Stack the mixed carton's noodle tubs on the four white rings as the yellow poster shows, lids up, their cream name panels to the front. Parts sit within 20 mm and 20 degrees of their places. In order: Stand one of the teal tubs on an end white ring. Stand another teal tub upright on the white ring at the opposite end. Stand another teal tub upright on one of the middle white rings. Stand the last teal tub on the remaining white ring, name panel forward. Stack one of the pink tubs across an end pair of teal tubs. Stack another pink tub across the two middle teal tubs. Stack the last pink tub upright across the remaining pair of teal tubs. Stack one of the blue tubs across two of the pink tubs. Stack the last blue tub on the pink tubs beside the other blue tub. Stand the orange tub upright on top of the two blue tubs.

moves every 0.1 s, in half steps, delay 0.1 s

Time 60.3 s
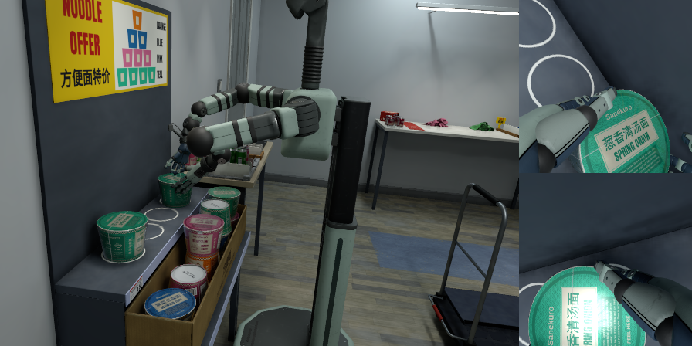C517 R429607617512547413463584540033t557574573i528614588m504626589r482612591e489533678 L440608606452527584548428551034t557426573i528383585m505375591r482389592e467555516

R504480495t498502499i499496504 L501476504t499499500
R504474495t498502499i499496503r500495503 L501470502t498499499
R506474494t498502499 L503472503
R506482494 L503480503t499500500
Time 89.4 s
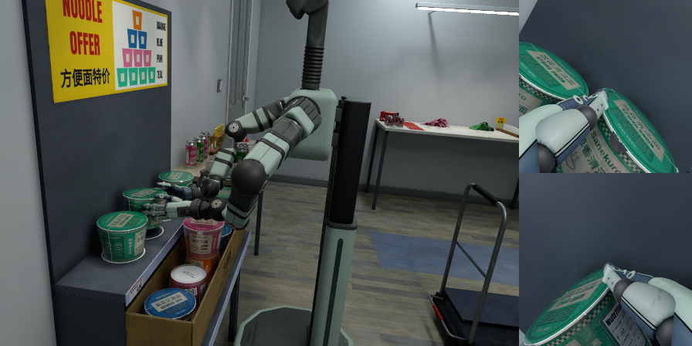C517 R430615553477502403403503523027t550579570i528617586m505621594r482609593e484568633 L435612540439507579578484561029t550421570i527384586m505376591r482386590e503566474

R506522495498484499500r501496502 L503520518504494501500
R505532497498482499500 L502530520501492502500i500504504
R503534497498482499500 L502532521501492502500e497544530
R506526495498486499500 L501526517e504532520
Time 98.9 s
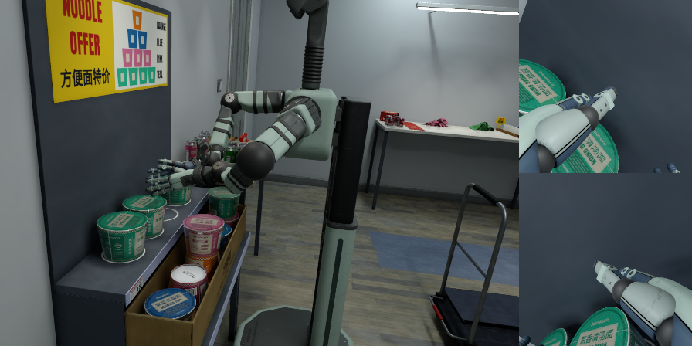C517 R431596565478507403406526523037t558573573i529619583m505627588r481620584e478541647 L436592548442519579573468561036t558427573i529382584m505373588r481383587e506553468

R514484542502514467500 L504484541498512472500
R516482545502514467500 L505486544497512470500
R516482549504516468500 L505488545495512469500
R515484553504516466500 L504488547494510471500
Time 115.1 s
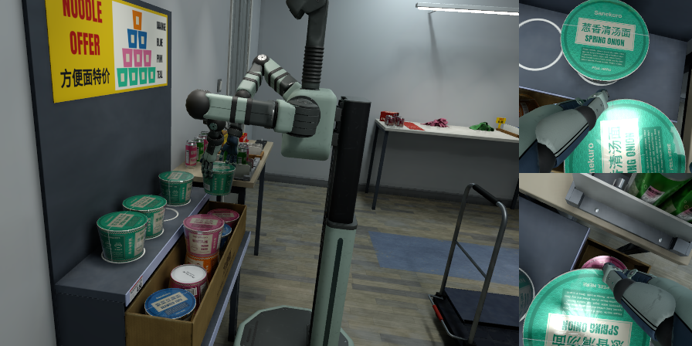C517 R469596628451560436530580552027t550579570i528615587m505622592r482613590e507502687 L466595622532557575552423536023t551421571i527391592m505382596r483390593e463531533

R463398457499508504500 L472400468503510497500
R460406452497508503500 L469408465503510497500
R447428440497512503500 L456430453503512497500i498504503
R436454428497514503500 L445456441505514497500r501503502
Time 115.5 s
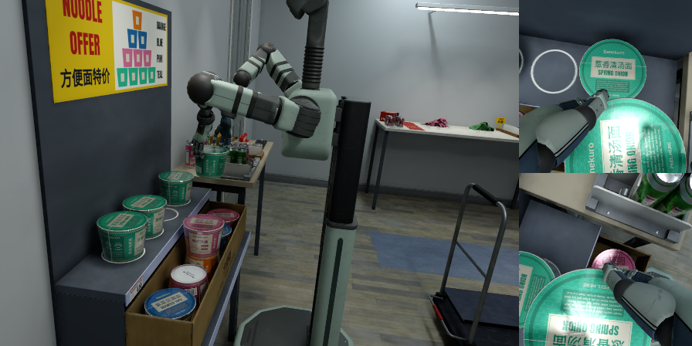C517 R461576621447560440533580551027t550579570i528615587m505622592r482613590e511489679 L458575614537558573554423533023t551421571i527390592m505381596r483390593e466519525

R427474417497516503500 L433476431505518497500
R425484412497516503500 L430484428503520497500
R425488410497518503500r502495504 L430490428503520497500
R426490414496518505500 L433492431503518497500
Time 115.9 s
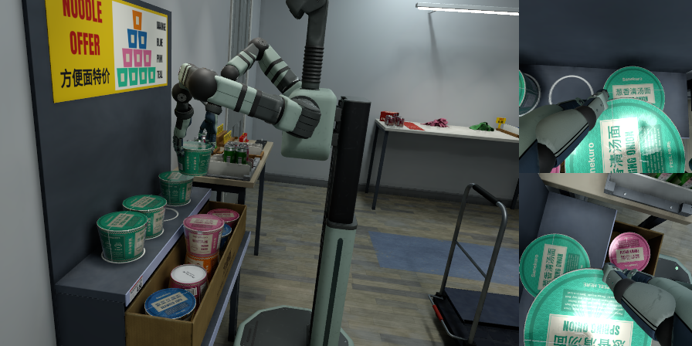C517 R448572607442560446538579547027t550579570i528615587m505623592r482613590e502486662 L444571600545557569557423527023t551421571i527390592m505381596r483390593e468515516

R428500419496516505500 L436502434503518497500
R433516425496516505500 L440518442503516497500
R442546436496514505500 L452548452503514497500r502503502
R451570447496510505500r501495504 L463574464503512497500
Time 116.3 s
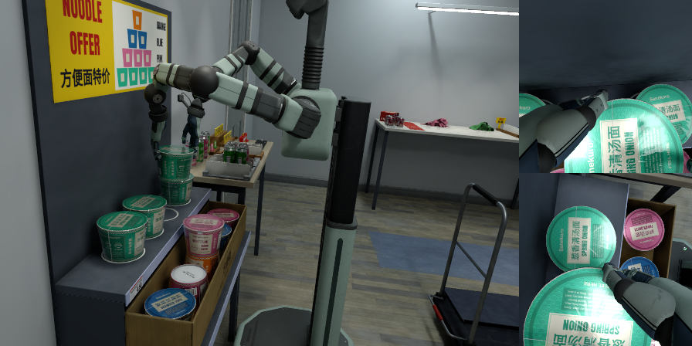C517 R432575589435560454544580542028t550579570i528615587m505623592r482614590e492491643 L426573583553557563560423520023t551421571i527390592m505381595r483389592e469514516

R460584459497508503500 L473590473503510497500i499504503
R470590468496508505500 L481596480503508497500r501504503
R481588480 L495594490m499504503
R490580491r501496503 L506584500
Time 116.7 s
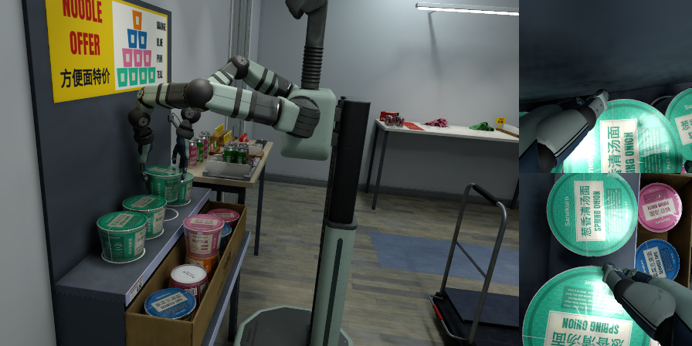C517 R425594582432560458546580539028t550579570i528616586m505623592r482613590e484505631 L419593576557557559561423516023t551421571i527390592m505381595r483389592e466522520

R497562497 L511566505
R496544499 L512550508
R496526499 L512532508
R496514499 L513520506
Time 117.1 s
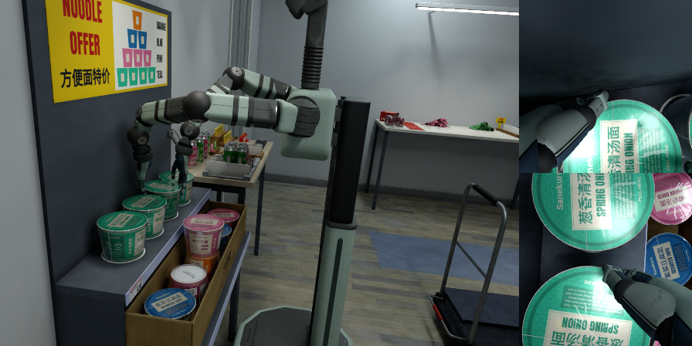C517 R424607581432560458546580539028t550579570i528616586m505623592r482613590e481515628 L418606576557557559562423516023t551421571i527390592m505381595r483389592e464531521

R498504501t502499501i499500500m500496503r501499501 L511508505t501501500i499501500m500501501r500501501
R501500504t505497502i500501498m500501499r500504497 L509504505t505503502i500495496m500496496r499496496
R506498508t506496502i500503497m500504496r499506494 L505502504t507505502i501492493m500493493r499492493
R510496509t506496502m500505496r499506494 L501498498i501492493m500493493r499492493
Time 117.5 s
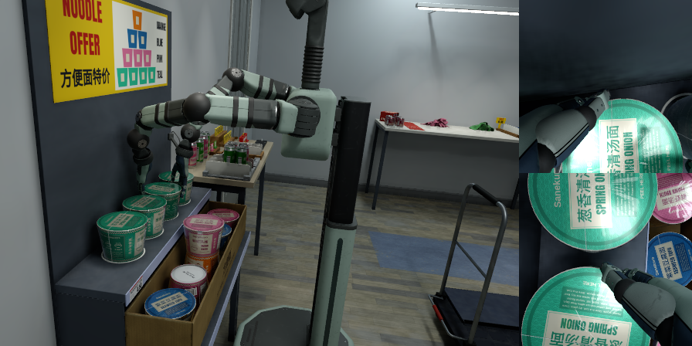C517 R425608582432559457545580539030t553577572i528616586m505623591r482615589e480516628 L419608576557557559561422515028t554423572i528387589m505378593r482387590e464532522

R512496510 L497496495m500496496r499495495
R510496507m500501499 L499496498i500499498
R507498504
hold
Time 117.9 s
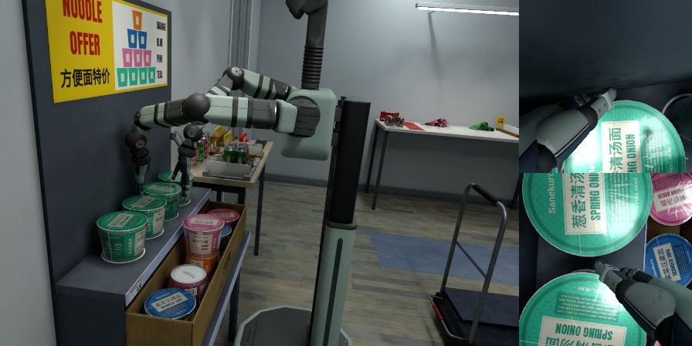C517 R426608583431558457545581538036t558574573i528618584m505627588r481620584e480515630 L417607575558556560561422515036t558426573i528382584m505373588r482382586e464533523

L504498501
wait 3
R505498504
R505498506 L505496504
hold
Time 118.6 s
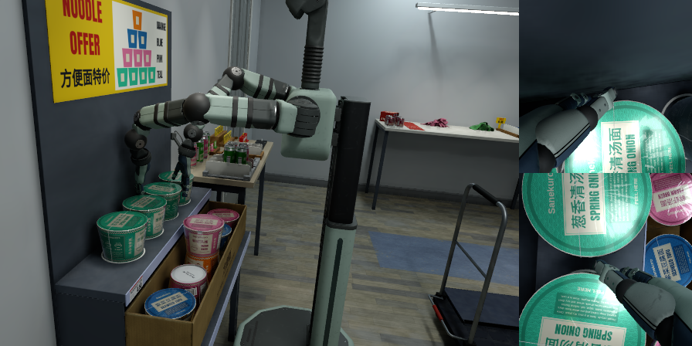C517 R426608583431558457545581538036t558573573i528618584m505627588r481620584e480515631 L417607575558556560560422515036t558426573i528382583m505373588r482383587e464533523

L506498502
hold
hold
R503478503 L502480499
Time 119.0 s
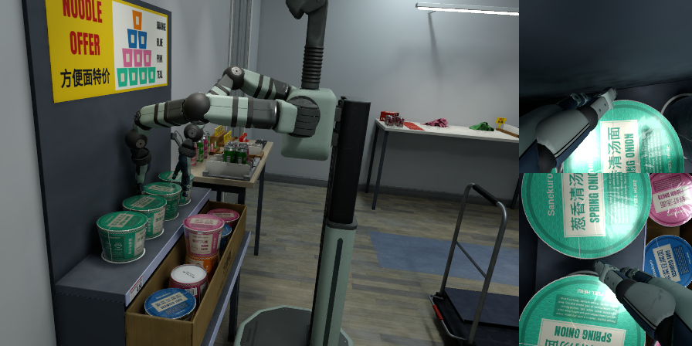C517 R426608583431558457545581538036t558573573i528618584m505627588r481620584e480515631 L418607575558556560560422515036t558426573i528382583m505373588r482383587e464532523

R502456507 L502460499
R502440507500496500500 L504442499499496502500
R502436507500490500500 L509436499499490502500
R500448506502478501500 L510446495498478501500
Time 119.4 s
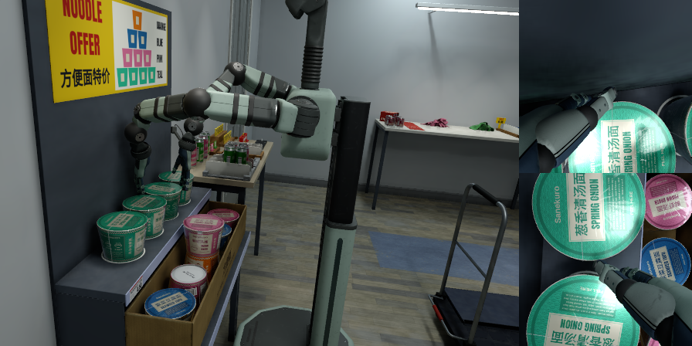C517 R426600584431558456544581539036t558573573i528618584m505627588r481620584e482510633 L417600575557556560561422515036t558426573i528382583m505373588r482383587e464528521

R496466507501470502500 L512464495498470499500
R494478506501464504500 L512476495498464499500
R493482508501462504500 L512482495498462501500
R496488507503460505500 L513486498498462501500
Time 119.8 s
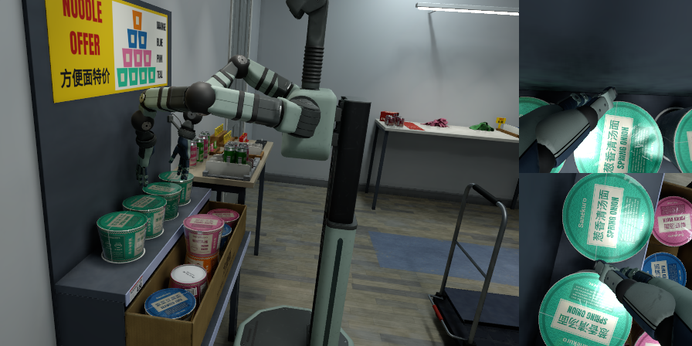C517 R426592585441558444534581547036t558573573i528618584m505627588r481620584e484504637 L419592574543557570556422528036t558426573i528382583m505373588r482383587e467524511

R496490507503462505500 L515490498498462501500
R494492506501462504500 L515494498498462499500
R494494506501462504500 L513494498500462500500
R494496506501462504500 L513494500500462500500
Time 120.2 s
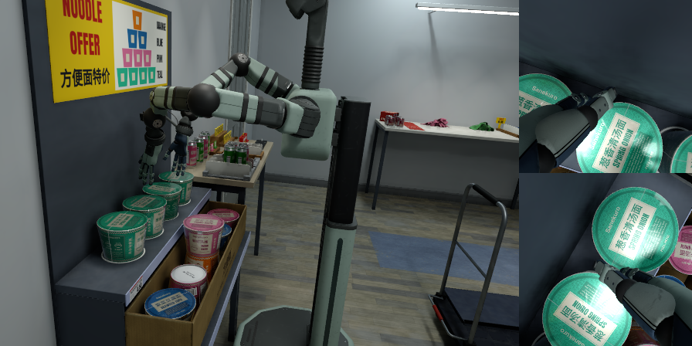C517 R425590585457557430517581556036t558574573i528618584m505627588r481620584e485503640 L421590574521558579546423544036t558426573i528382583m505373588r482383587e470524503

R493494504500462506500 L514494502498462499500
R494494505500462506500 L514494502498462499500e502508494
R494492505500462506500 L514492502500462500500
R495492503500462506500 L514494502500462500500
